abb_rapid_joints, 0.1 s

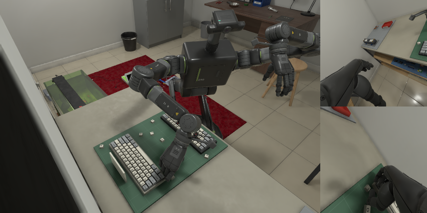R joints 127 36 -118 79 67 -78 82, 693 -313 35, -3 -16 -99, 79 -61 8, 12, tips 18 28 106, 18 66 108, 6 43 74, -10 40 66, -21 39 60. L joints 146 47 -83 117 95 -98 70, 458 171 244, 0 0 -100, -100 0 0, 96, tips 15 12 123, 21 -106 124, 4 -106 125, -13 -107 122, -28 -104 102. Torso joints 120. Base. Camera 1112 -401 754, -75 9 -65, 13 99 -2
T_ROB_R: MoveAbsJ [127.0,36.4,-117.6,79.4,66.6,-78.2,81.5], vmax, fine, tool0;
T_ROB_R: g_MoveTo 11.8;
T_ROB_R: Set_thumb [17.8,27.8,106.0];
T_ROB_R: Set_index [17.8,66.1,107.9];
T_ROB_R: Set_middle [5.7,43.1,74.2];
T_ROB_R: Set_ring [-9.5,40.4,66.4];
T_ROB_R: Set_little [-21.4,39.5,59.8];
T_ROB_L: MoveAbsJ [145.9,47.1,-82.9,116.7,95.3,-97.6,69.8], vmax, fine, tool0;
T_ROB_L: g_MoveTo 96.0;
T_ROB_L: Set_thumb [15.1,12.0,123.1];
T_ROB_L: Set_index [21.1,-105.7,124.2];
T_ROB_L: Set_middle [4.0,-106.2,125.3];
T_ROB_L: Set_ring [-12.5,-106.9,121.5];
T_ROB_L: Set_little [-28.1,-104.4,102.2];
Set_torso [119.6];
Set_base [0.0,0.0,0.0];

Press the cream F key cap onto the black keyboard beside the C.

T_ROB_R: MoveAbsJ [126.8,36.4,-117.7,79.4,66.3,-77.9,81.6], vmax, fine, tool0;
T_ROB_R: g_MoveTo 12.2;
T_ROB_R: Set_thumb [17.7,27.4,106.4];
T_ROB_R: Set_index [17.7,65.8,107.8];
T_ROB_R: Set_middle [5.7,43.2,74.3];
T_ROB_R: Set_ring [-9.5,40.4,66.5];
T_ROB_R: Set_little [-21.2,39.5,59.8];
Set_base [0.1,-0.1,0.0];
